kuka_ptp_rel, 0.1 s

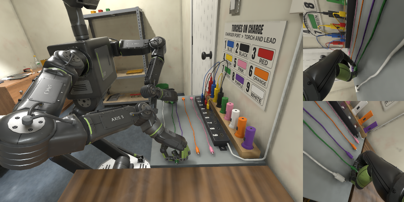R joints 47 74 -77 126 21 -66 64, 409 -342 796, 3 -26 -97, 100 1 3, 2, tips 17 34 106, 19 58 107, 6 43 74, -10 40 66, -21 39 59. L joints 90 -2 -129 104 53 -107 101, 413 96 812, 5 71 -70, -100 0 -8, 4, tips 12 -33 125, 15 -62 127, 7 -44 74, -10 -40 66, -21 -39 59. Torso joints 386. Base. Camera 396 -733 1241, -11 89 -44, 99 7 -11

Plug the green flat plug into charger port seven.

R: PTP_REL {A1 0.03, A2 0.05, A3 0.03, A4 0.09, A5 0.05, A6 -0.05, A7 -0.02}
R: GRIP(0.0)
L: PTP_REL {A1 0.01, A2 0.01, A3 0.00, A4 0.05, A5 0.00, A6 -0.02, A7 0.04}
L: GRIP(0.0)
L: SET_thumb({thumb_x 0.1, thumb_y -1.0, thumb_z -1.3})
L: SET_index({index_x 1.1, index_y 2.1, index_z -1.3})
